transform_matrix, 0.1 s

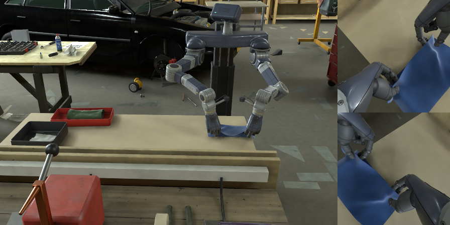R 557 -102 849, -56 6 -83, 80 28 -53, 9, tips 15 36 124, 24 60 126, 6 59 125, -10 41 62, -21 40 56. L 562 78 847, -56 -5 -83, -80 30 53, 8, tips 15 -35 124, 23 -57 125, 5 -59 125, -10 -40 63, -21 -39 57. Base. Camera 2219 -291 1744, -90 -4 -43, -4 100 -1
right matrix: -0.199 0.803 -0.561 0.557 0.959 0.277 0.056 -0.102 0.200 -0.528 -0.826 0.849; gripper: 0.009; thumb: 0.015 0.036 0.124; index: 0.024 0.060 0.126; middle: 0.006 0.059 0.125; ring: -0.010 0.041 0.062; little: -0.021 0.040 0.056
left matrix: -0.221 -0.797 -0.562 0.562 -0.954 0.297 -0.046 0.078 0.204 0.525 -0.826 0.847; gripper: 0.008; thumb: 0.015 -0.035 0.124; index: 0.023 -0.057 0.125; middle: 0.005 -0.059 0.125; ring: -0.010 -0.040 0.063; little: -0.021 -0.039 0.057
base: 0.000 0.000 0.000

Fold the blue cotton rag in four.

right matrix: -0.198 0.803 -0.562 0.555 0.959 0.276 0.057 -0.102 0.201 -0.528 -0.825 0.850; gripper: 0.018; thumb: 0.015 0.031 0.124; index: 0.024 0.063 0.125; middle: 0.006 0.063 0.125; ring: -0.010 0.041 0.064; little: -0.021 0.040 0.058
left matrix: -0.222 -0.796 -0.563 0.559 -0.953 0.298 -0.046 0.079 0.204 0.526 -0.825 0.848; gripper: 0.018; thumb: 0.015 -0.030 0.125; index: 0.024 -0.064 0.125; middle: 0.007 -0.064 0.125; ring: -0.010 -0.040 0.066; little: -0.021 -0.039 0.059
